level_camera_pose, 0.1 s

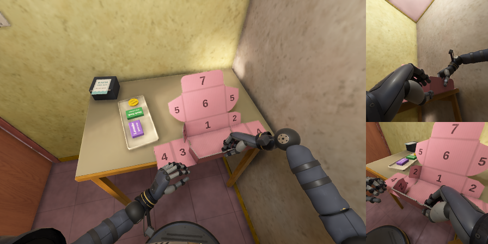R 171 604 307, -51 81 -30, -46 4 89, 0, tips 15 41 124, 20 54 125, 3 54 124, -13 52 122, -27 49 109. L 11 608 218, 89 24 40, -3 89 -45, 21, tips 15 -29 124, 21 -64 126, 4 -65 125, -12 -65 121, -28 -67 109. Base. Head 3 52. Camera 1443, 0 79 61, 100 0 0
R543651327449581470454504589000t500500500i500500500m500500500r500500500l500500500 L503652304589524540497589455021t500500500i500500500m500500500r500500500l500500500 B500500500 E500500

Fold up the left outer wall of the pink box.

Rt502531484i500481491m501494497r501498499 L502654303589518541501591458021
